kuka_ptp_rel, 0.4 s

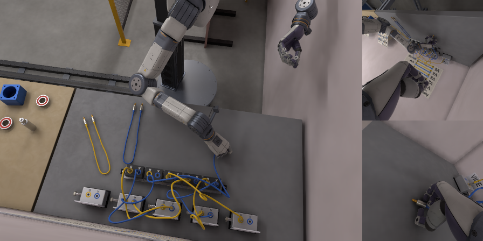R joints -25 45 36 105 54 -63 -2, 401 -562 0, 4 3 -100, 98 -20 3, 11, tips 18 28 106, 18 66 107, 7 43 74, -10 41 67, -22 40 60. L joints 102 10 -99 86 -22 18 5, 539 -250 332, 54 -84 4, 72 48 50, 0, tips 14 -47 122, 22 -51 126, 4 -49 125, -13 -51 122, -28 -53 109. Torso joints 707. Base. Camera 399 -953 1184, -17 35 -92, 91 41 -1

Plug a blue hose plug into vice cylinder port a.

R: PTP_REL {A1 0.07, A2 -0.02, A3 -0.15, A4 -0.18, A5 -0.03, A6 0.15, A7 -0.08}
R: GRIP(4.3)
R: SET_thumb({thumb_x 0.4, thumb_y 4.8, thumb_z 0.3})
R: SET_index({index_x 1.2, index_y -4.3, index_z -0.4})
L: PTP_REL {A1 -0.01, A2 -0.03, A3 0.00, A4 -0.05, A5 0.00, A6 0.03, A7 0.00}
L: GRIP(0.5)
